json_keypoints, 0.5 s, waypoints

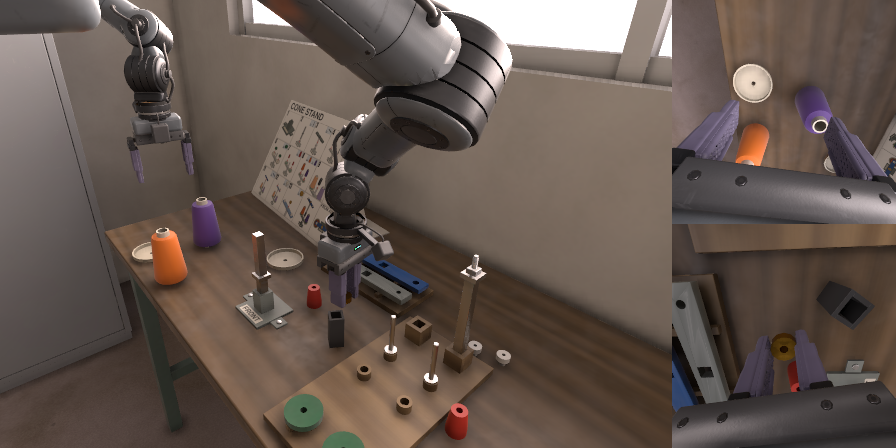R 396 -92 52, -1 0 -100, -97 -23 1, 27. L 244 360 184, 0 0 -100, 99 -13 0, 94. Base. Camera -9 -592 528, 54 70 -46, 80 -61 1
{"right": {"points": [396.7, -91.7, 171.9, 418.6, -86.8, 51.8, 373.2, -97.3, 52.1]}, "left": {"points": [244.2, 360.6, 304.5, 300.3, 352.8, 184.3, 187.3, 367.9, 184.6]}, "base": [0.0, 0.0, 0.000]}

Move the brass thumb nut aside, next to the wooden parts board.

{"right": {"points": [422.5, -131.0, 138.5, 432.4, -128.4, 18.5, 413.3, -134.3, 18.5]}, "left": {"points": [244.0, 360.5, 304.5, 300.0, 352.7, 184.3, 187.1, 367.8, 184.7]}}
